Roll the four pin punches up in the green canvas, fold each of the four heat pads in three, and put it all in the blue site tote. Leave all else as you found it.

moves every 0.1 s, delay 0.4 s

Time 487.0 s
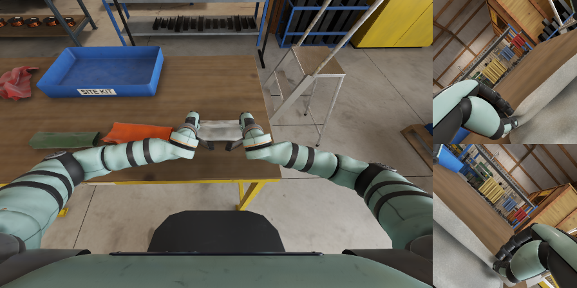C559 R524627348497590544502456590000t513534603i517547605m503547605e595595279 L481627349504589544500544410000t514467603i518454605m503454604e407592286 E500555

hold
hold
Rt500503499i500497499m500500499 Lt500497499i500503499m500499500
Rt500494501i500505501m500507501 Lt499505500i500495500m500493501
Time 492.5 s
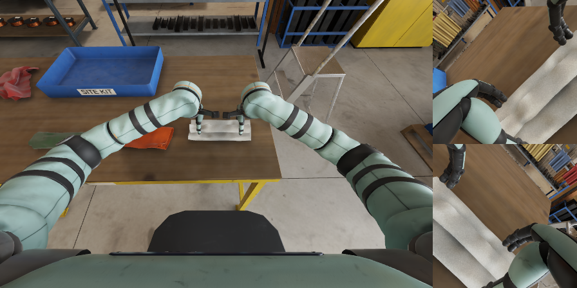C559 R521622345497599483501517599067t512499605i517579606m503578605e585590291 L484622346503598483499483401065t512500604i518421605m503422605e417586296 E500555

L500498499
hold
R500499499
R500502499499500500500 L500501499499500500500
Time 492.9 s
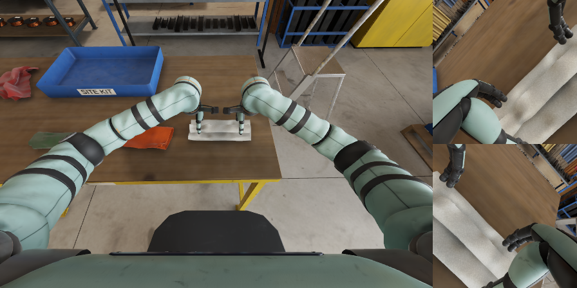C559 R521624346497597476500524597067t512499605i517579606m503578605e584589292 L484624347503597475498476403065t512500604i518421605m503422605e418586296 E500555

R500505498498500500500 L500505499498500500500
R500506498497500500500 L499506498497500500500
R500506497496500500500 L499506497497500500500
R500504495 L499504495498500500500
R500501493499500500500 L499501493498500500500
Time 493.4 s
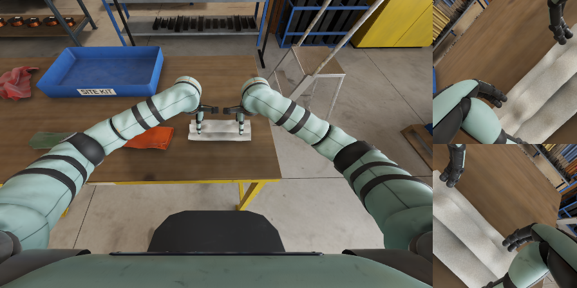C559 R522625346497597475500525597067t512499605i517579606m503578605e584589292 L484625347503597474498474403065t512500604i518421605m503422605e418586297 E500555

R500499490499500500500 L500499490
R500499488499500500500 L500499488
R500499488 L500499488499500500500
R500498489 L500499489
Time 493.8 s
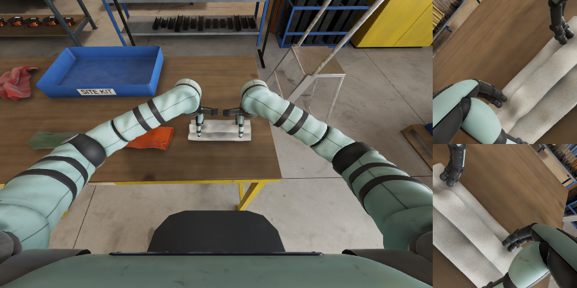C559 R522627344497596471500529596067t512499605i517579606m503578605e583590291 L484627345503596471498471404065t512500604i518421605m503422605e419587296 E500555

R500498490 L500498489
R500498489 L500498489
R500498489 L500498490
R500498489 L500497490
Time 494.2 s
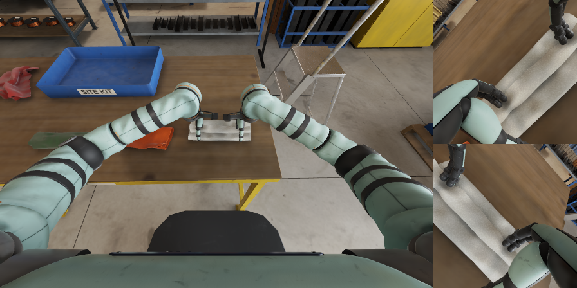C559 R521628340497595470500530595067t512499605i517579606m503578605e585590290 L484627341503595469498469405065t512500604i518421605m503422605e417588295 E500555

R499497489 L500497489
R499497490 L500497489501500500500
R500496490 L500496489
R500496489501500500500 L500496489501500500500
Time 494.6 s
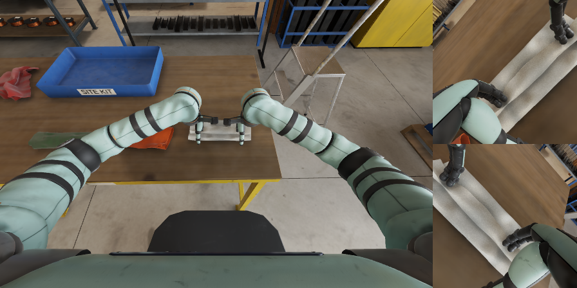C559 R522627335497595470500530595067t512499605i517579606m503578605e586591289 L484627336503595469498469405065t512500604i518421605m503421605e416588294 E500555

R500496489503500500500 L500496490502500500500
R500495490503500500500 L500495490503500500500
R500494490503500500500 L500494490503500500500
R500493490503500500500 L500493490503500500500
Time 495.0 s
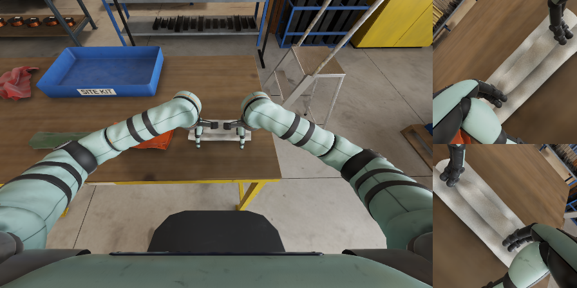C559 R521626331497595470500530595067t512499605i517579606m503578605e588592288 L484626332503595470498470404065t512500604i518421605m503422605e414589293 E500555

R500492491504500500500 L500492491504500500500
R500492492504500500500 L500492492504500500500
R500491493504500500500 L500491493504500500500
R500490494504500500500 L500491494504500500500
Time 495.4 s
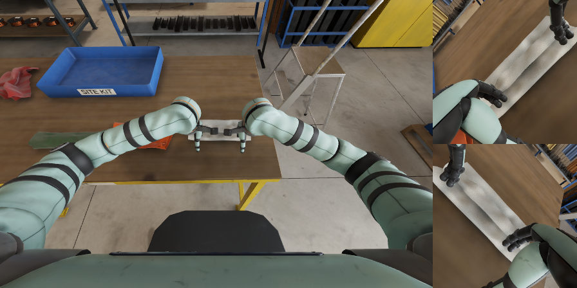C559 R521625327497597475500525597067t512499605i517579606m503578605e590592286 L484625328503597475498475403065t512500604i518421605m503421605e412589292 E500555

R500490495504500500500 L500490495504500500500
R499490496504500500500 L500489496504499500500
R499490497504500500500 L500490497504500500500
R500491497504500500500 L500492497504500500500
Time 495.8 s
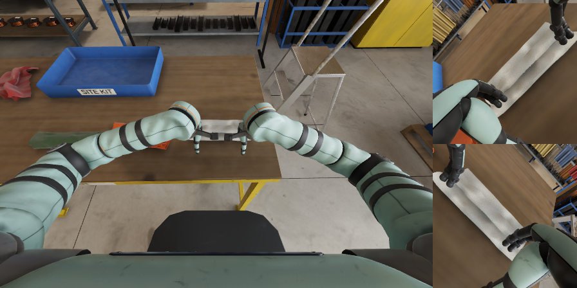C559 R521621324496598481500519598067t512499605i517579606m503578605e591592285 L484621325503598481498481402065t512500604i518421605m503422605e411589291 E500555

R500493498 L500493498
R500495499501501500500 L500494498502500500500
R500496499501500500500
hold
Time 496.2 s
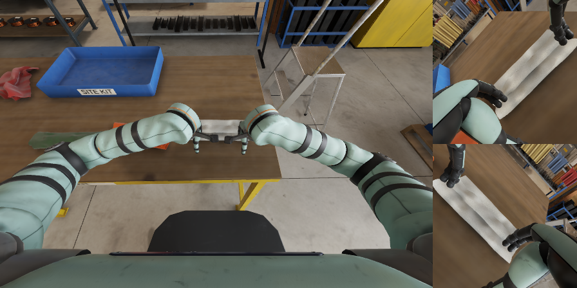C559 R521618323496599487500513599067t512499605i517579606m503578605e592591285 L484618324504599487499487401065t512500604i518421605m503422605e410588292 E500555

hold
hold
R500500504499500500500 L501499504499500500500
R500500509498500500500 L502500509497500500500
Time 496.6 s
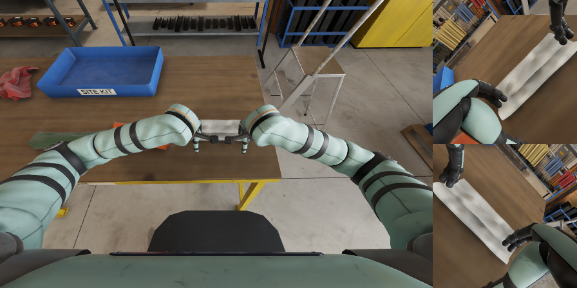C559 R521616323496599490500510599067t512499605i517579606m503578605e592591286 L484616324504599490499490401065t512500604i518421605m503422605e410588292 E500555

R500501514497501501500 L503501514496500500500
R500502517496500501500 L503502517496500499500
R500503518495500501500 L502503518495500499500
R500504518495500501500 L502504517495500500500
R500504517496500500500 L502504517496501499500
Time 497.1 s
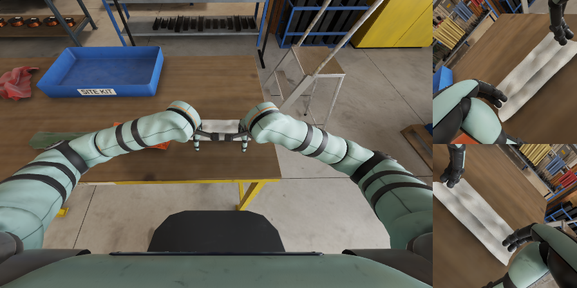C559 R521617325496599488500512599067t512499605i517579606m503578605e592591286 L484617326504599488499488401065t512500604i518421605m503422605e411587293 E500555

R500505517496500500500 L501504517496501499500
R500506518496500500500 L500505518496500500500
R500506518497500500500 L500506518496500500500
R500507517497500500500 L500507517497500500500
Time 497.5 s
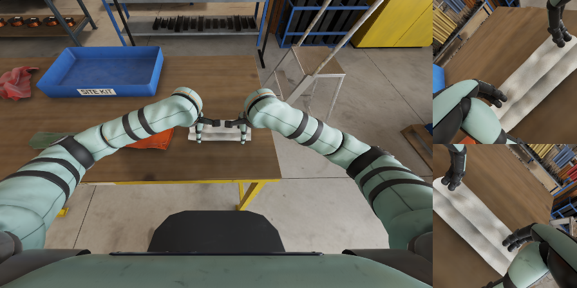C559 R521619333495598480500520598067t512499605i517579606m503578605e590589289 L485619334504598480499480402065t512500604i518421605m503421605e414586295 E500555

R500508515496500500500 L500508515497500500500
R500508509497499500500 L500509509497500500500
R500509503497500501500 L499509503497500500500
R500508499498500500500 L500508499498500500500
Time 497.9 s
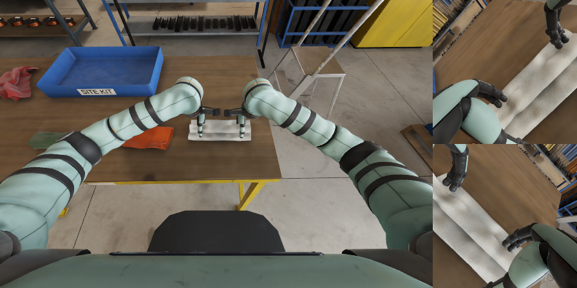C559 R521622341495596473500527596067t512499605i517579606m503578605e586588292 L486622342504596472498472404065t512500604i518421605m503422605e418585297 E500555

R500506498499500500500 L500506498498500499500
R500503499499500500500
hold
R500498499 L500499499
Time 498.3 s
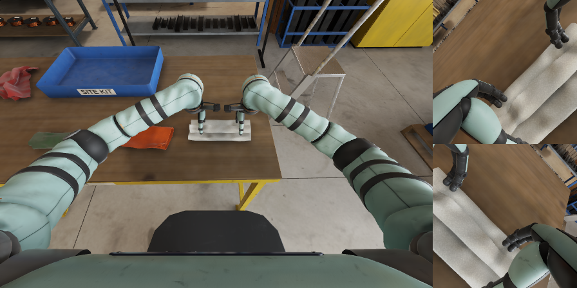C559 R521626346495594467500533595067t512499605i517579606m503578605e583588293 L485626347504594467498467406065t512500604i518421605m503422605e421585298 E500555

hold
hold
hold
R500498497 L500498498
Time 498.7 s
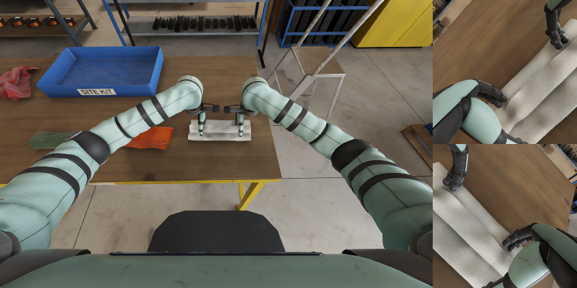C559 R521628346495594466499534594067t512499605i517579606m503578605e582588293 L486628347505594465498465406065t512500604i518421605m503422605e421586298 E500555

R500499496 L500499496
R500499494 L499499493501500500500
R500498493500500501500 L499499492
R500498492 L500498492
R500499492 L500498492
R500499492 L500499492
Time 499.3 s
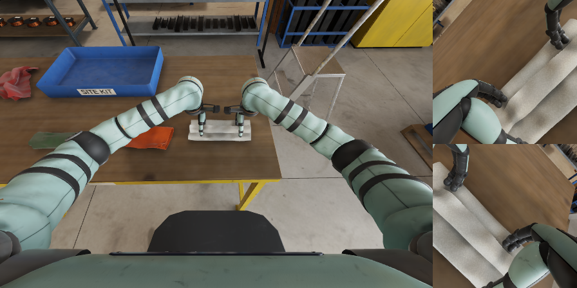C559 R522629345495594466499534594067t512499605i517579606m503578605e583589292 L486628346505594465497465406065t512500604i518421605m503421605e421586297 E500555

R500498493 L500499493
R500498493 L500498493
R500499492 L499498492
R500498492 L500499492
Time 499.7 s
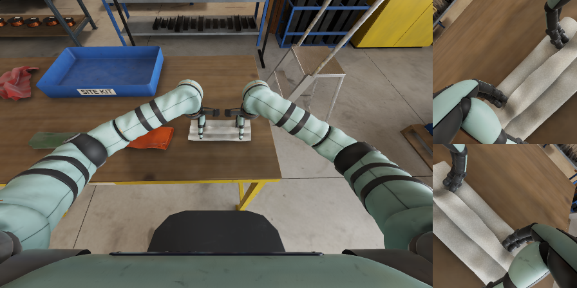C559 R522628342494594466499534594067t512499605i517579606m503578605e584589291 L486628343505594466497466406066t512500604i518421605m503421605e419587296 E500555

R500498492 L500499492
R500498492 L500498492
R499498492 L500497493
R499498493 L500498493
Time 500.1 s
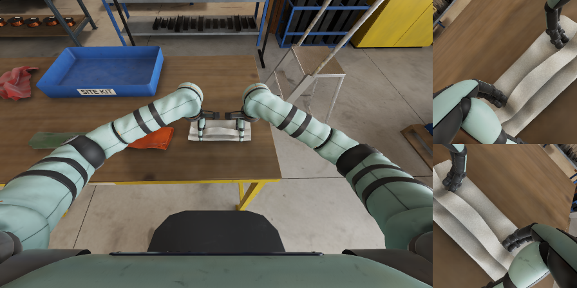C559 R522628339494594466499534594067t512499605i517579606m503578605e586590290 L485628340505594466498466406066t512500604i518421605m503421605e418587295 E500555

R500498494 L500498494
R500498495 L500498495
R500498497 L500498496
R500498498
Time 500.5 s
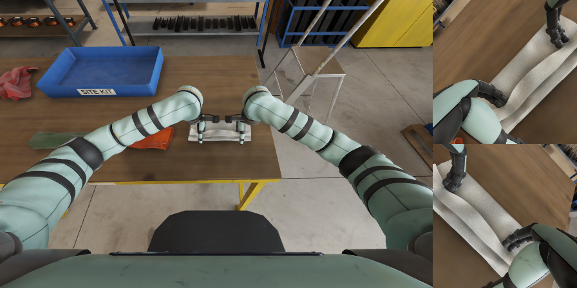C559 R522628336494594466499534594067t512499605i517579606m503578605e587590289 L485628337505594466498466406066t512500604i518421605m503421605e417588295 E500555

hold
hold
R500498497 L500498497
R500497495 L500498495
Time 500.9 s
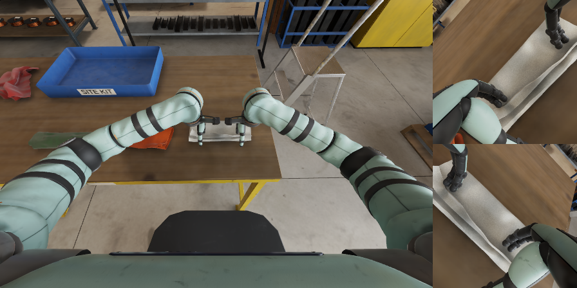C559 R521628335494594466499534594067t512499605i517579606m503578605e587590289 L486628335505594466498466406066t512500604i518421605m503421605e416588294 E500555

R500496493 L499497493m501500501
R500496492500500499500 L499496491
R499496491 L500496491
R499496491 L500496491
R500496491 L500496491m500500499
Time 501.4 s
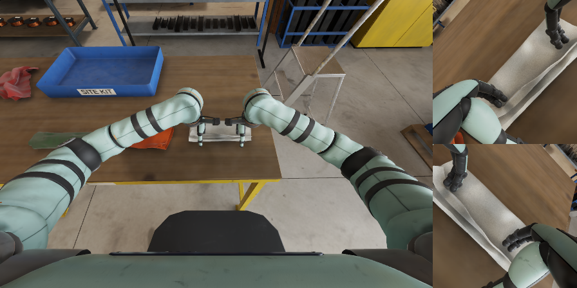C559 R521628333494594466499534594067t512499605i517579606m503578605e588590289 L486628334505594466497466406066t512500604i518421605m503421605e416588294 E500555

R500495491 L500495491
R500495491501499500500 L500495491
R500496491 L500496491501500500500
R500496491502500500500 L500496491502500500500
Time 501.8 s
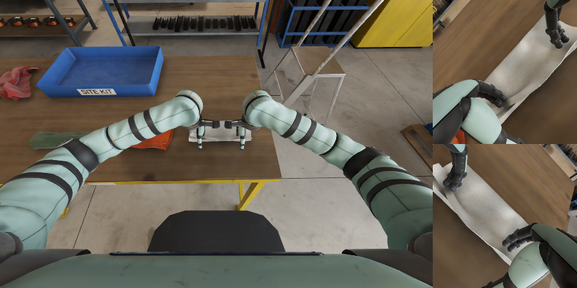C559 R521626330495594466499534594067t512499605i517579606m503578605e589590288 L485627331505594466498466406066t512500604i518421605m504421606e415588294 E500555

R500496491503501500500e501504495 L500496491503500500500
R500496490503500500500 L500495490503500500500
R499495490503500500500 L500495490503500500500
R500494491503500500500 L500495492503500500500e499504497
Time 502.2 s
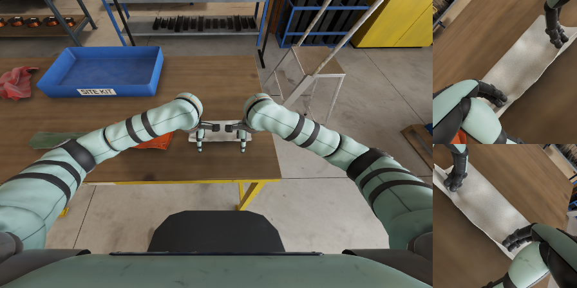C559 R521625327495594467498533594067t512499605i517579606m503578605e590590288 L485625327505594467498467406066t512500604i518421605m504421605e413588293 E500555

R500494493504500500500 L500494493504500500500
R500493494504500500500 L500493494504500500500
R500492495504501500500 L500492495504499500500
R500491496504501500500 L500491496505499500500
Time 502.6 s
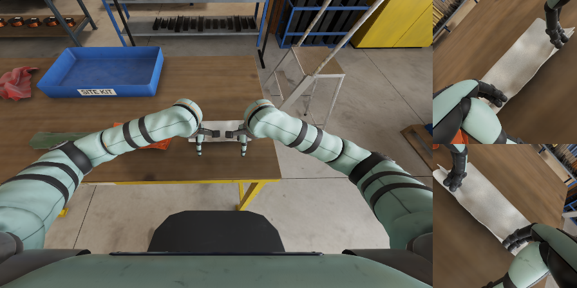C559 R521624323495596472499528596067t512499605i517579606m503578605e592591286 L485624324505596471497471404066t512500604i518421605m504421605e412588292 E500555

R499491496505500500500 L500490496505500500500
R499491497505500500500 L500491496504500500500
R500492497504500500500 L500492497503500501500
R500493498 L500493498503500500500
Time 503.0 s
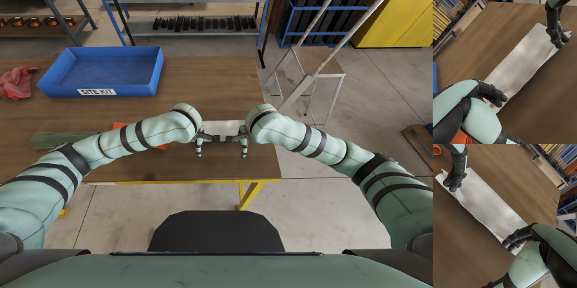C559 R521621321495597478500522597067t512499605i517579606m503578605e593591285 L485621322505597477498477403066t512500604i518421605m504421605e411589292 E500555

R500495499502500500500 L500495499502500500500
L500497499501500500500
hold
hold
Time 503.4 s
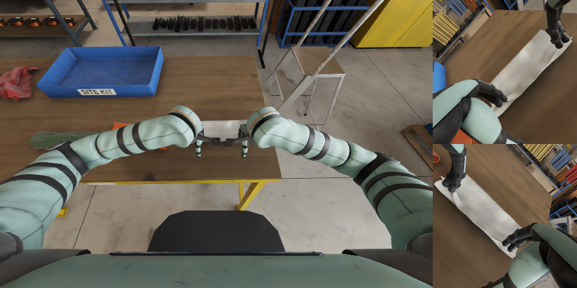C559 R521618320495599485500515599067t512499605i517579606m503578605e594591285 L485618321505599484498484401066t512500604i518421605m504421605e411588292 E500555

R505495499501500499500t500502500i500499500m500497500 L492496500501500500500t500497500i500504500m499503500
R511492500502500499500t500508500i500494500m500492500 L484493501502500500500t500491500i500510500m499509500
R517490502503501500500t500511500i500490500m500488500 L476490501503500501500t500488500i500513500m500512500
R522488503503501500500t500511500i500491500m500493500 L471488502504500501500t500496500i500503500m500501500
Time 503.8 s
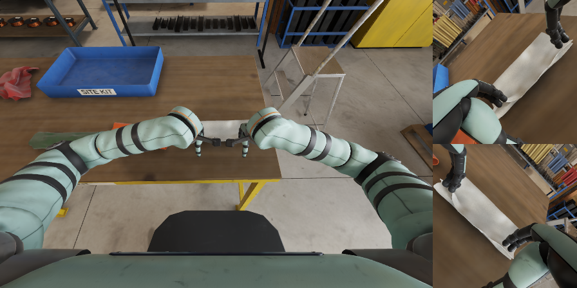C559 R521617320495599486500514599067t512499605i517579606m503578605e594590285 L485617321505599486498486401066t512500604i518421605m504421605e411588292 E500555

R523487502504500499500t500503500i500492500m500495500 L469487503504499501500t501486499i500509500m500504500
R523487502504500499500t500503500i500497500m500497500 L469487503504499501500t500498500i500503500m500504500
R523488503504500499500m500498500 L469488503504500501500t501495500i500505500m500503500
R523488503504500499500t501513498i500494499m500495499 L469488503504500501500t501484497i500511498m500508499
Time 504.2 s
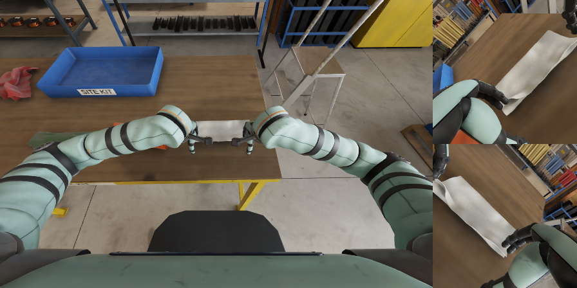C559 R526615321495599489500511599055t512505605i517574606m503572605e598589284 L479615321505599489498489401051t512493605i518429605m503428605e405586290 E500555

R521489502503501499500t500502500i500499500m500499500 L472489502503500501500t500501500i500499500m500502500
R517491502502501499500t501509499i500492499m500496500 L477491501503500500500
R513493502502500500500t500496500i500502500m500502500 L483493501502500500500
R509495500502500500500 L488494501501500501500
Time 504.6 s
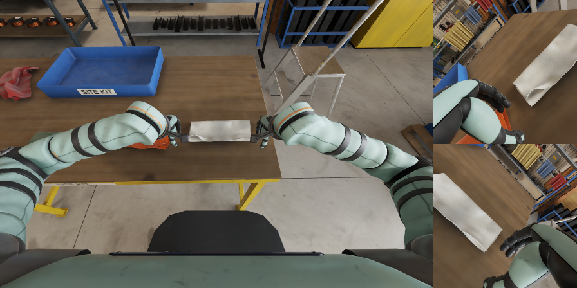C559 R536609323496600495500505600043t513511605i517567606m503566605e607584279 L465610324504600495499495400039t513486604i518435605m503433605e392581284 E500555

R505496500m500502500 L494496500m500499500
hold
hold
hold
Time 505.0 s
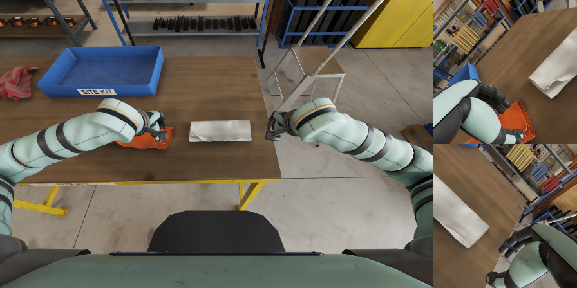C559 R544606324497600499501501600032t513518604i517562605m503563605e613580275 L455606325504600499499499400037t513485604i518435605m503435605e383576277 E500555

B500501500
B500505500
B500509500
B500514500
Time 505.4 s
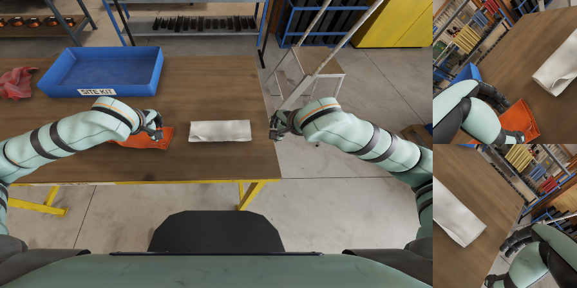C559 R546605324497600500501500600040t513513604i517566605m503566605e614580274 L453605325503600500499500400039t513487604i518434605m503434605e382575276 E500555

B499520500
B499525500
B499529500
B499533500
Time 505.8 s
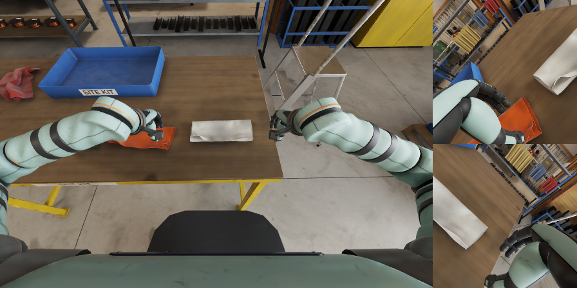C559 R545605324496600500501500600040t513513604i517566605m503566605e614580274 L453605325503600500499500400039t513487604i518434605m503434605e382575276 E500555

B499538500
B499542500
B499546500
B499550501
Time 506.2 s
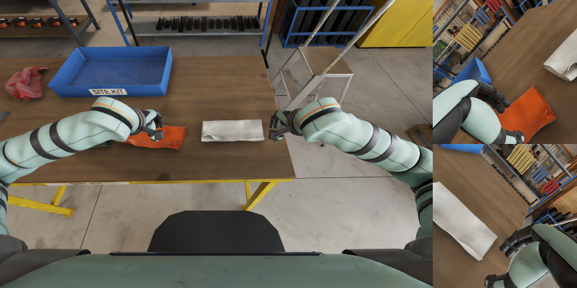C559 R545605324497600500501500600040t513513604i517566605m503566605e616580274 L453605325503600500499500400039t513487604i518434605m503434605e384575276 E500555

B499554501
B498557500
B498560500
B499563500
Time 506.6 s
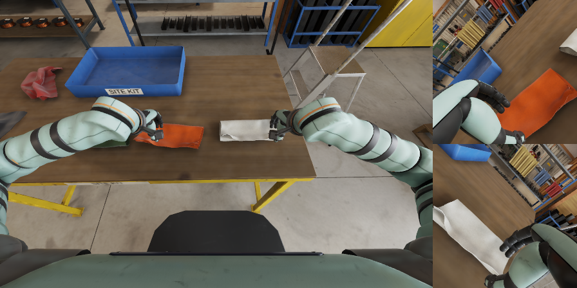C559 R545605324497600500501500600040t513513604i517566605m503566605e616580274 L453605325503600500499500400039t513487604i518434605m503434605e384575276 E500555

B499565500
B498567500
B498569501
B498570501
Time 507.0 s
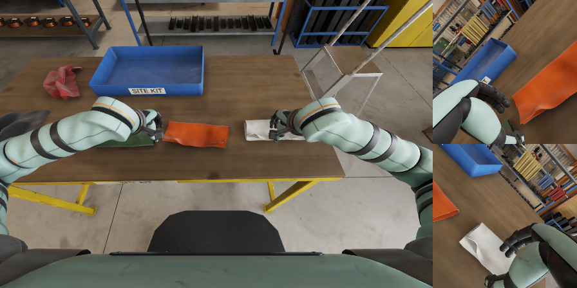C559 R545605324497600500501500600040t513513604i517566605m503566605e617580274 L453605325503600500499500400039t513487604i518434605m503434605e385575276 E500555

B498571500
B498572500
B498573500
B498573500
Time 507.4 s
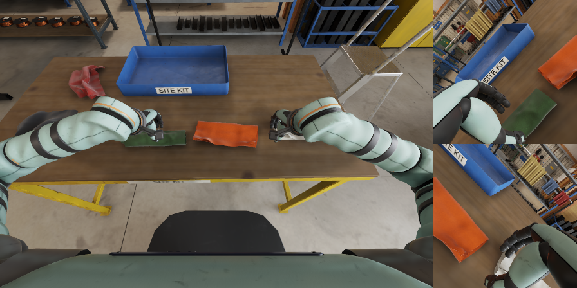C559 R545605324497600500501500600040t513513604i517566605m503566605e618580274 L453605325503600500499500400039t513487604i518434605m503434605e386575276 E500555

B498572500
B498572501
B498571501
B498570500
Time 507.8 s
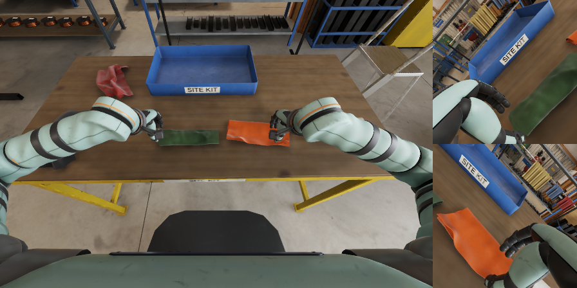C559 R545605324497600500501500600040t513513604i517566605m503566605e618580274 L453605325503600500499500400039t513487604i518434605m503434605e386575276 E500555

B499568500
B499566500
B498564500
B498561500
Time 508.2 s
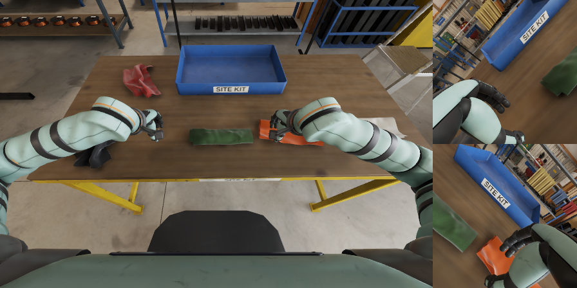C559 R546605324497600500501500600040t513513604i517566605m503566605e618580274 L453605325503600500499500400039t513487604i518434605m503434605e386575276 E500555

B499558500
B499556501
B498552501
B498548500
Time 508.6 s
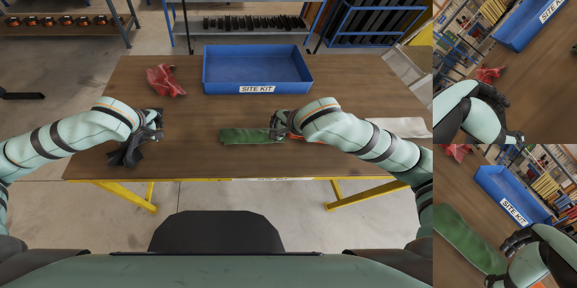C559 R546605324497600500501500600040t513513604i517566605m503566605e618580274 L453605325503600500499500400039t513487604i518434605m503434605e386575276 E500555

B499544500
B499540500
B499536500
B499532500
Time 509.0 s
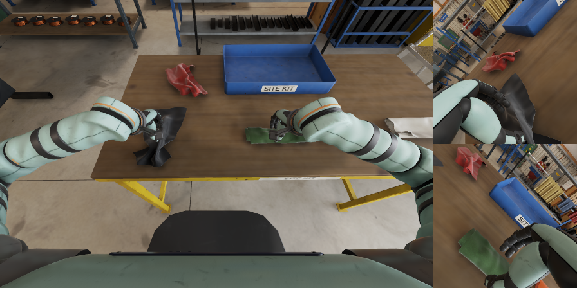C559 R546605324497600500501500600040t513513604i517566605m503566605e618580274 L453605325503600500499500400039t513487604i518434605m503434605e386575276 E500555

B500527500
B500522500
B499517500
B499512500
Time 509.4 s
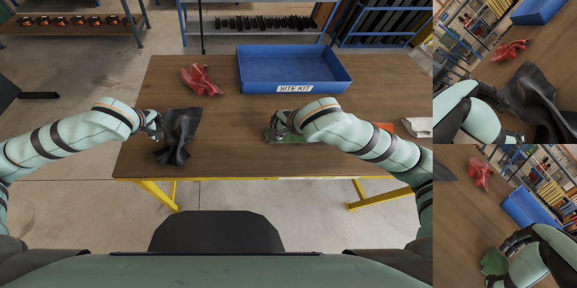C559 R546605324497600500501500600040t513513604i517566605m503566605e617580274 L453605325503600500499500400039t513487604i518434605m503434605e385575276 E500555

B500507500
hold
hold
hold
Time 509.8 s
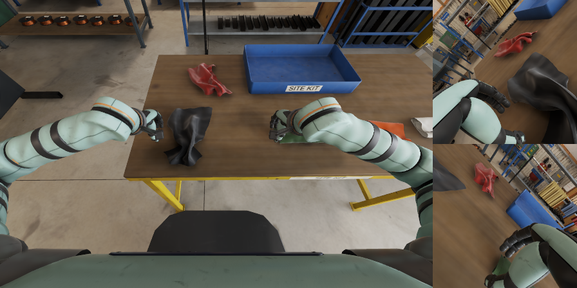C559 R546605324497600500501500600040t513513604i517566605m503566605e616580274 L453605325503600500499500400039t513487604i518434605m503434605e384575276 E500555

hold
hold
hold
B500505500
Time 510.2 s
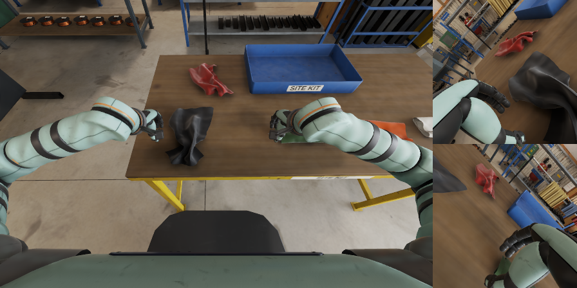C559 R546605324497600500501500600040t513513604i517566605m503566605e614580274 L453605325503600500499500400039t513487604i518434605m503434605e382575276 E500555

B498518502
B496533503
B496544504
B496549504
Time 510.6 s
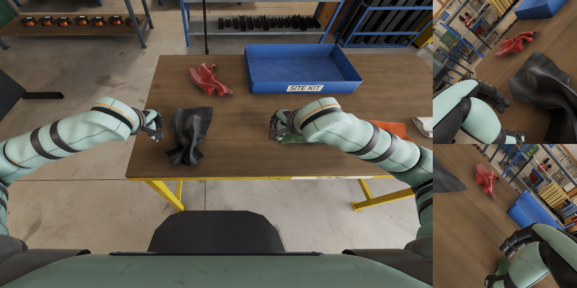C559 R545605324497600500501500600040t513513604i517566605m503566605e614580274 L453605325503600500499500400039t513487604i518434605m503434605e382575276 E500555

B495547504
B496539504
B498525502
hold
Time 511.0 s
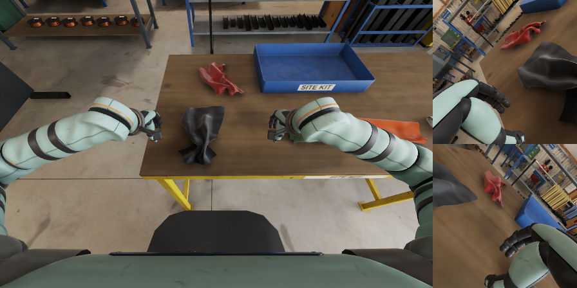C559 R544605324497600500501500600040t513513604i517566605m503566605e615580275 L452605325503600500499500400040t513487604i518434605m503434605e383575276 E500555

hold
hold
hold
hold
